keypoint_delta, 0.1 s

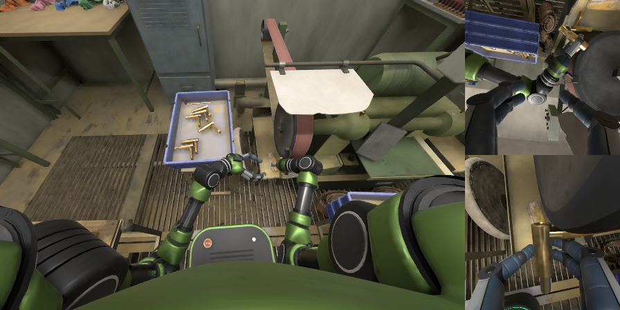R 269 760 411, 10 86 50, 99 -9 -5, 19, tips 0 -18 144, 12 18 147, -12 18 146. L 117 588 302, 94 35 2, -3 4 100, 51, tips 0 35 145, 12 -34 147, -12 -34 147. Base. Head -4 58. Camera 1284, 0 85 53, 100 0 0

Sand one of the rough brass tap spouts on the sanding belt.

R499497500516499501487501502t500527487i500471485m500474488 L500500500499500504500500495t500500500i500500500m500500500 B500500500 E500500
